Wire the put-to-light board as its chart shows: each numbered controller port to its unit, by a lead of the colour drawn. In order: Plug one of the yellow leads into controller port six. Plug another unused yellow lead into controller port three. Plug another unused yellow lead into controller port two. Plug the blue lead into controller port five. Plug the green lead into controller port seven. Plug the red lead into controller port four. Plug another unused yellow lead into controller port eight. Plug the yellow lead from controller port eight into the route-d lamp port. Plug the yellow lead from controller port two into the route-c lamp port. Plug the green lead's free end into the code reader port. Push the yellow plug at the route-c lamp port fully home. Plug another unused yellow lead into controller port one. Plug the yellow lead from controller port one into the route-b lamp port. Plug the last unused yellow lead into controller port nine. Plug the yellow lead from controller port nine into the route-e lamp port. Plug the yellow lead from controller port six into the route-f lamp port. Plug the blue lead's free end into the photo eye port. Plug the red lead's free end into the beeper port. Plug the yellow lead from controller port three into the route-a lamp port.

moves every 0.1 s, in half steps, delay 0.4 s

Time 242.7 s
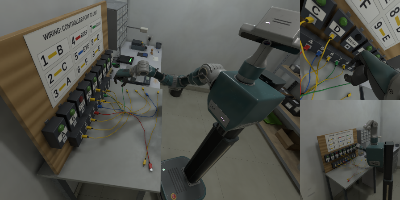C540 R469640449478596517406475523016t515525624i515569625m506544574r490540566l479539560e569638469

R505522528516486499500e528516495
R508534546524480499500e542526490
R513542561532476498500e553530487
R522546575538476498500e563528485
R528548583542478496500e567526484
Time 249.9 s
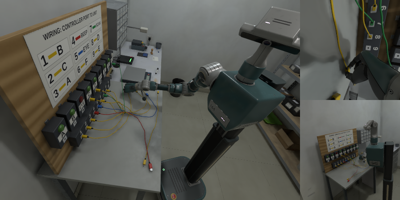C540 R478690495472567569407500463002t515534624i516558625m507544570r491540562l479539556e595646465

R496422470500490500500
R496414456500484500500
R491414442500480500500m500500497r499501499l500501499
R490420432500478500500
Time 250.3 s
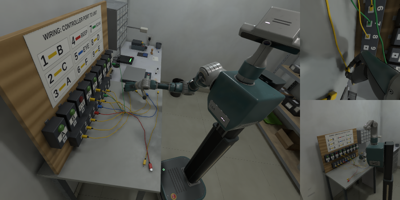C540 R478684495472567569407500462002t515534624i516558625m507544567r490540559l479539553e596643469

R488428425500478500500
R486438417500478498500m500501499r500501499l500501499
R485444413500478498500t501513496i502487496
R485448411498478500500
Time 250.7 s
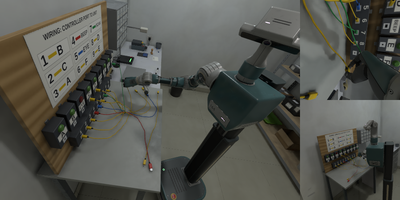C540 R476667485464566565412500452002t515534624i516558625m507545564r490541557l479540552e596636476

R485448409498480500500
R485448409500480500500
R485448411500478500500
R485450411498478500500
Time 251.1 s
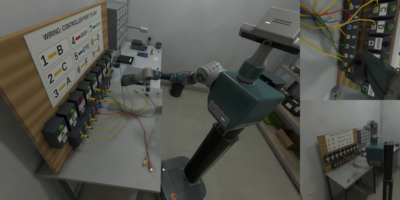C540 R473654468454567559421500439002t515534624i516558625m507545562r490542556l478541551e590630480

R485452409498478500500e442478503
R485458407500478500500e438482495
R483468403500478500500e437488489
R483478401500478500500e437496481
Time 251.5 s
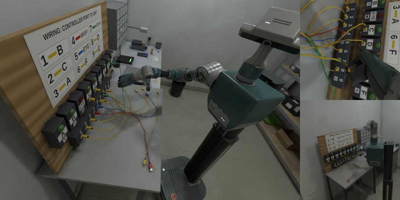C540 R469644450446567551431500428002t515534624i516558625m507545562r490542556l478541551e579626482

R483486399498478498500e438508471
R485488399498478500500
R483488399498478500500
R483488399500478500500
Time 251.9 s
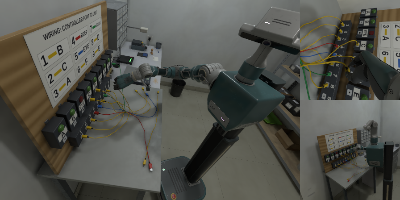C540 R465636430439567543443500418002t515534624i516558625m507545562r490542556l478541551e566623480

R483488399500478500500
R487490399498478500500
R487492397498478500500
R489494396498478500500
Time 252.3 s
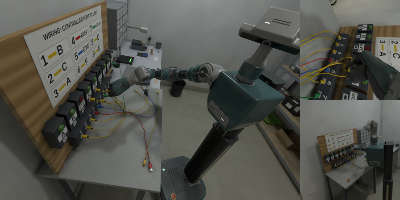C540 R461634409434567533456500410002t515534624i516558625m507545562r490542556l478541551e553627470

R487496397500478500500
R485500399500478500500
R481502401498480500500
R477504403498480500500t504514496i502487495r500501499l500501500
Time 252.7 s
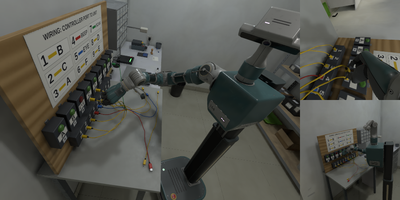C540 R458633391430568523468500405002t514534624i516558625m507545562r490542556l478541551e545630461

R470506417498482500500
R461512442500486500500
R458514470
R465512490
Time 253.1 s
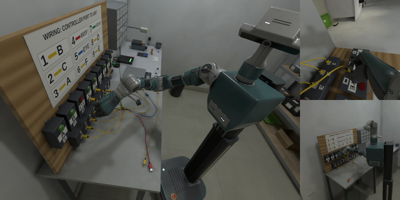C540 R453633367428568511484500401003t514534624i516557625m507545562r490542556l478541551e534632443

R478506499
R488504501
R494502500
R498500498
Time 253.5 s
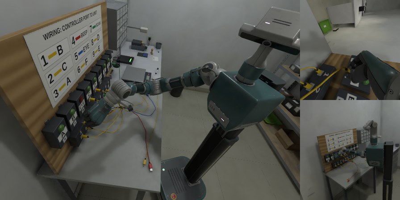C540 R445636356427568506492500400003t514533624i516557625m507545562r490543556l478542551e529631436

R500500498
Rt505515495i502489496
hold
R502498498
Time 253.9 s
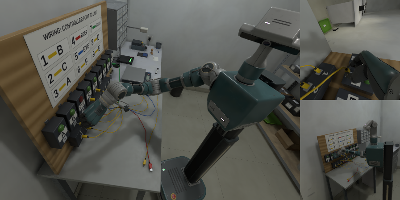C540 R442637357427568506492500400003t514533624i516557625m507545562r490543556l478542551e528630435

hold
hold
R500498498500506500500
R496498496500514498500
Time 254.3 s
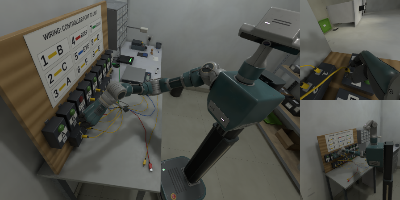C540 R442637357427568506492500400003t514533624i516557625m507545562r490543556l478542551e528630435

R494498494500518496500
R494498494500518496500
R492500494500514498500
R490500499
R490500501500504500500
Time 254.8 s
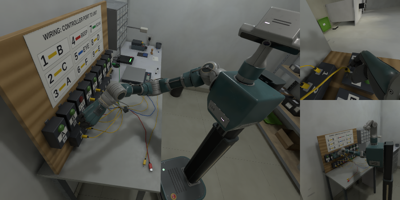C540 R441637357428569510487500401003t514533624i516557625m507545562r490543556l478542551e528631432

R494498500
R496496498
Rt505515495
R498498500
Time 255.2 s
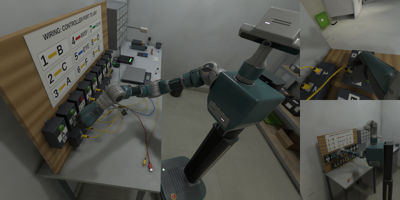C540 R439637356430570515479500402003t515533624i516557625m507545562r490543556l478542551e527631430

hold
hold
R498498502t504518494i502487495
R496498502t504524490i503481492
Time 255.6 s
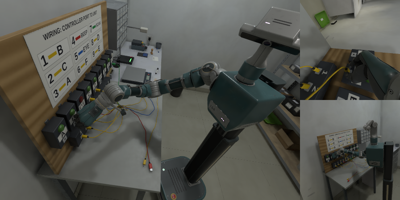C540 R438637356430570515478500402003t516533624i517557625m507545562r490543556l478542551e527630429

R494496504t504525490
Rt504526490i503480491
Rt504525490
R496500504i503479491
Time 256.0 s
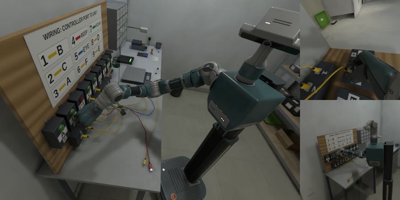C540 R438637356431570515478500402003t516533624i517556625m507545562r490543556l478542551e527630429

R496500502
hold
hold
hold
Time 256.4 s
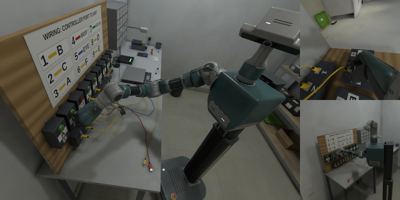C540 R437637357431570515478500402002t517534624i520557625m507545562r490543556l478542551e526630429

R494498504
hold
R492496504
R490496505
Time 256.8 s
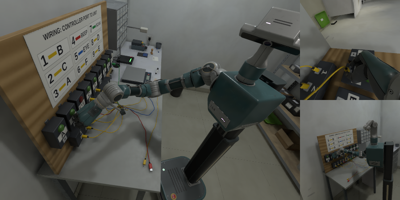C540 R437637356431570515479500402002t516534624i516557625m507545562r490543556l478542551e526630429

hold
hold
hold
R492500506t503529488i505476489
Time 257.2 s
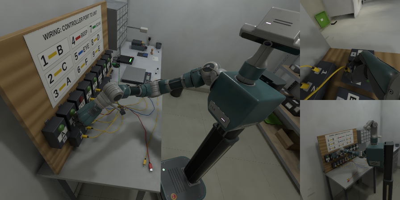C540 R437637356431570515479500402002t517534624i516557625m507545562r490543556l478542551e526630429

R490500509t503532486i505473487
Rt503532485i505473486
R491498511
Ri505472486
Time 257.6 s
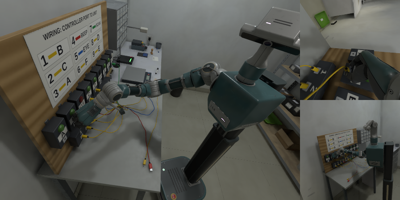C540 R437636356431570515479500402002t517534624i516556625m507545562r490543556l478542551e526629429

R490498509
hold
hold
R488498509
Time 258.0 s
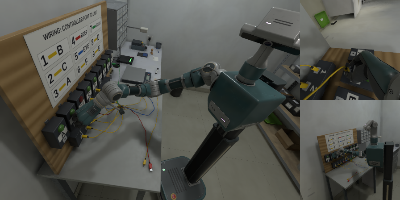C540 R436636357430570515479500402002t517534624i517557625m507545562r490543556l478542551e526629429

R487498511
hold
R485498513t502531486i506471485
R483498513
hold
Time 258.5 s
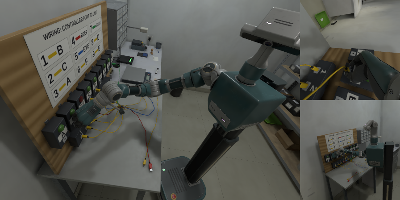C540 R436636357430570515479500402002t517534624i516557625m507545562r490543556l478542551e526629429

hold
R492498506500502500500t501517494i503484494
R500498500500500500500t500501500i500499500e502504494
R502498498t500499500i500501500
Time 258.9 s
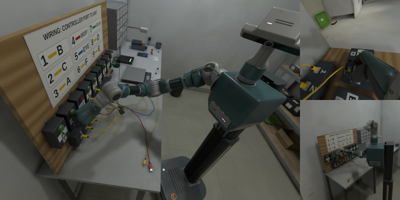C540 R436636357430570515479500402002t517534624i516556625m507545562r490543556l478542551e526629429

R502498500500500502500t500499500i499502500
R510500501500496506500t500499499i499502499
R520502501501492512500t500498500i499502500
R528504499501488516500t500497500i499503500
R530506498503488516500
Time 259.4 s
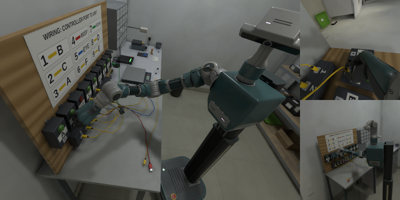C540 R436636357430570514480500402005t517532625i516558625m507545562r490543556l478542551e526630429

R528506499503488516500t500499500i500502500m500500502r500499502l500499501
R524506499503488516500t499500500m500498506r500498506l501498505
R516504499t499501500i500501500m500499504r500499504l500499503
Rm500499507r500497504l501498506
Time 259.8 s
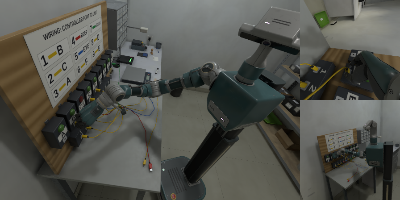C540 R439637357424564510486499401009t517529624i515561625m507545562r490543556l478542551e530633434

Rt499501500i500501500r500499505
Rm499501504
Rt499503500i500498500m499500504r500501504l500500503
R504498500t500505500i500496500
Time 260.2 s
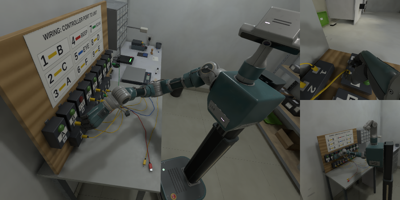C540 R443638357418557506492500400009t516529624i516563625m507544567r490541560l478540554e532634437

Rt500505500l500500501
R504498500t500505500i500495500m500500501
R504498500t500503499i500497499
Rt501512496i502488496m500500498r500500498l500500498
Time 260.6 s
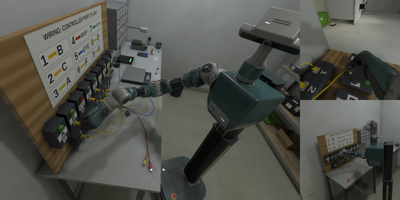C540 R443638356418557506492500400008t515531625i516563625m506544573r490540565l479539559e533634437

Rt500503499i500497499m501500500r499500500l501500500
R500498500t501512496i502489497m500500498r500500498l500500499
R496498500t502522491i504481491m500500497r500500497l501500497
R494498500500500502500t503527488i505476488l501500497
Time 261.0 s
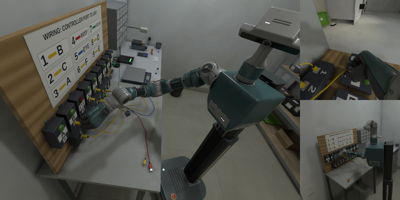C540 R443638357418557506492500400000t515536624i516557625m506544574r490541566l479539560e533634437

R492498502t503526489i505478489m500500497r500500497
R492498502t502524490i504479490m500500497r500500497l501500498
Rt502522491i504480491m500500497l500500498
Rt501519492i503483492m500500497r500500497l500500498
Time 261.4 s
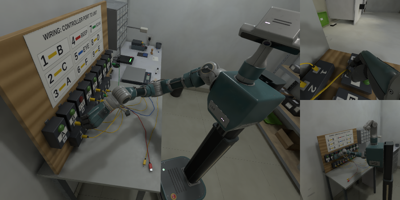C540 R443638357418557506492500400000t516538624i516554624m506544571r490540563l479539557e532634437

Rt501516494i502486494m500500497r500501497l500500498
R492498502t501514495i502488495m500500497l500501498
Rt500512496i501490496m500500497
Rt501514495i502487495m500501498r499501499l500501499
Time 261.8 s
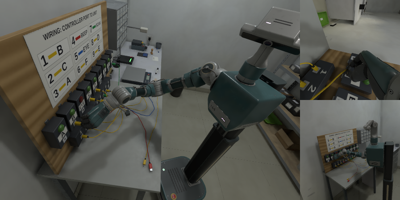C540 R443637357418557506492500400000t517539624i518554624m506544567r490540559l479539554e532634437

R488498503t502523490i504479490l500501499
R486498503t502527487i504475487r499501499
R484498505m500500499r500501499l500501499
R480498505
Rr500501499
Ri504475487
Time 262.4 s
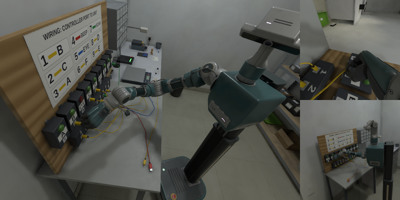C540 R442638357418557506493500400000t516539624i516554624m506545564r490542557l478541552e532634437

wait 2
R486500503
R492500500
R496500498
R498500498
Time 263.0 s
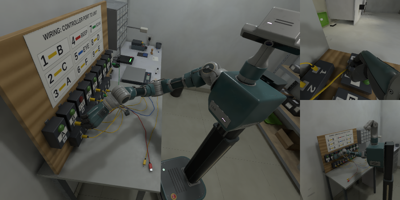C540 R442637357418557506493500400000t516539623i517554624m506545563r490543556l478541551e532633437

R498500498
hold
R494500500
R490500503
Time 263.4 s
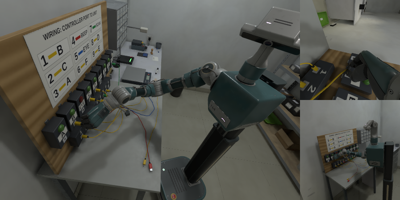C540 R443638357418557506492500400000t516539623i517554624m506545563r490543556l478541551e532634437

R488498503
R486498505
R484500505
R480500505
R478498507
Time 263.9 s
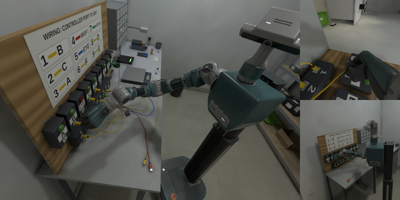C540 R442638357418557506492500400000t516539623i517554624m506545563r490543556l478541551e532634437

R476498507
R476500507
hold
hold
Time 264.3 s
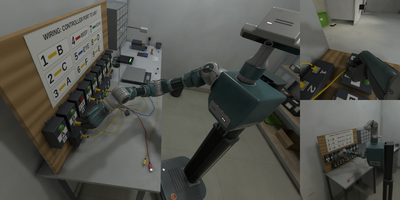C540 R442638357418557506493500400000t516539623i517554624m506545563r490543556l478541551e532633437

R484500505
R490500503
R494500500
R498500498
R498500498
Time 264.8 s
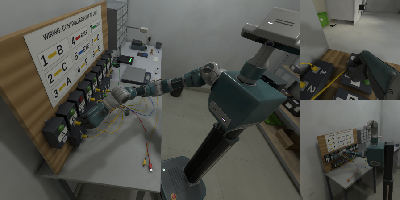C540 R442637357418557506493499400000t516539623i517554624m506545563r490543556l478541551e532633437

hold
R494500500
R490500503
R488500503
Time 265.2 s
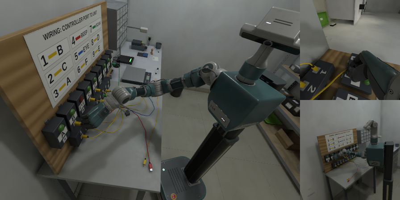C540 R443638357418557506492500400000t516539623i517554624m506545563r490543556l478541551e532634437

R486500505
R484500505
R482500507
R478500507
R476500507
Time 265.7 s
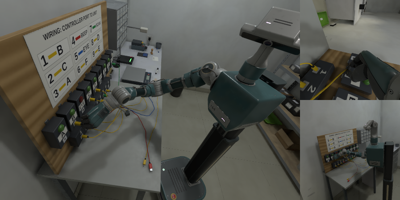C540 R442638357418557506492500400000t516539623i517554624m506545563r490543556l478541551e532634437

R474500509
R472500509
R473500511
hold
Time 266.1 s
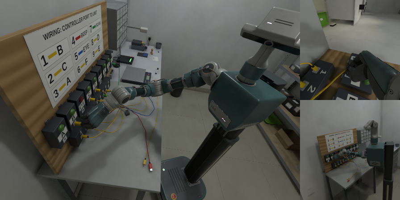C540 R442638357418557506493499400000t516539623i517554624m506545563r490543556l478541551e532633437

R472500509
hold
hold
R480500507
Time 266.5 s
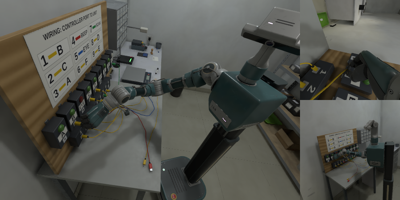C540 R442637357418558505493499400000t516539623i517554624m506545563r490543556l478541551e532633437

R486502503
R492502500
R498500498
R498500498
hold
R492500500
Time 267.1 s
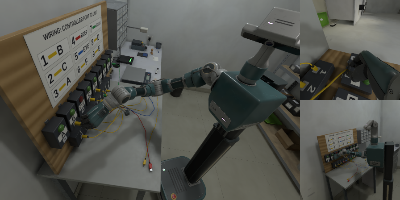C540 R442638357418557506493499400000t516539623i517554624m506545563r490543556l478541551e532633437

R490500503
R486500505
R484500505
R482500505
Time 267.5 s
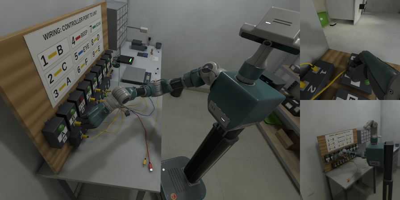C540 R442638357418557506492500400000t516539623i517554624m506545563r490543556l478541551e532634437

R480500507
R480500507
hold
hold
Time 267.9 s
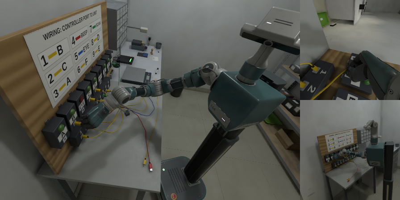C540 R442638357418557506493500400000t516539623i517554624m506545563r490543556l478541551e532633437

R492500502t502524489i504478489m500500501r500500501
R500498498500500500500t501511496i502490496m500498503r500498503l500499501
R502498498t499496500i499504500m500500506r500499505l501498506
Rt499491501i498509501m500499507r500498506l501498505
R502500498t499490501i498510501
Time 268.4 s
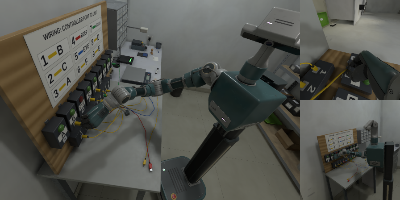C540 R442638357418557506493499400000t516539623i517554624m506545563r490543556l478541551e532633437

R506500496500502502500t499492501i498508501m500500502r500500502l500500502
Rt500497500i500503500m500500502r500500502l500500502
Rm500500502r500500502
Rt500501500i500499500r500500502l500500502
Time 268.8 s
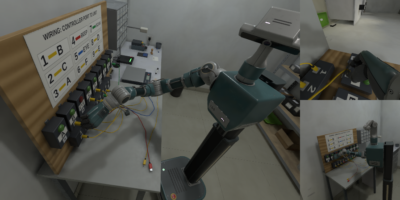C540 R442638357418557506493499400003t515534624i516560625m507544569r490541562l479539556e532633437

Rm500500502r500500502
Rm500500502
hold
hold
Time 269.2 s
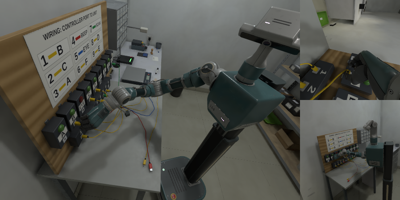C540 R442638356418557506492499400009t515529624i515564625m507543573r490541565l478539559e532634437

R504500498
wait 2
R504498500
hold
Rt500505500i500495500
hold
Ri501495500
Rt500501500i500499500
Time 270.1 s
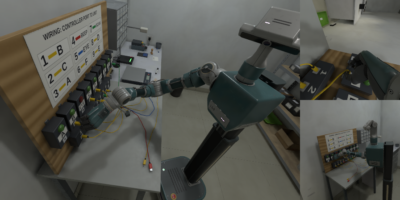C540 R443638356418557506492499400009t515530624i515564625m507543574r490541566l478539559e533634437

Rt500507498i501492498m500500499r500500499
Rt500501500i500498500m499500500r500499500
Rt500506498i501494498
Rt502515494i503486494m500500497r500500498l501500498
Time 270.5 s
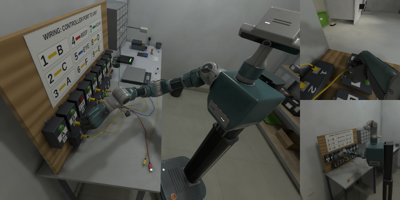C540 R443638357418557506492499400002t515534624i516559625m507543574r490541566l478539559e533634437

Rt502516494i503485494r500500497
Rt501511497i501490497l501501497
Rm500500497r500500497
Rm500500497r500500497l501500498
